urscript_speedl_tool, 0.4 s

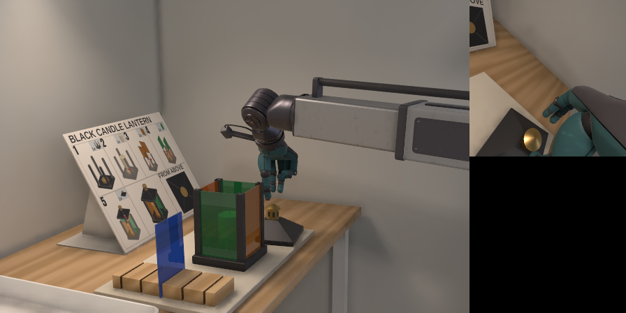R 80 353 1362, 0 100 -1, 36 1 93, 53, tips 15 14 122, 24 82 123, 6 82 123, -9 31 79, -18 32 70. Camera 1256, 0 20 98, 100 2 0

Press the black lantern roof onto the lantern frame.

speedl(in_tool([0.002, 0.004, 0.069, 0.00, 0.00, 0.00]), a=5)
rq_move(132)
set_thumb([0.000, 0.011, 0.000])
set_index([0.000, -0.008, 0.000])
set_middle([0.000, -0.013, 0.000])
set_ring([0.000, 0.000, 0.000])
set_little([0.000, 0.000, 0.000])
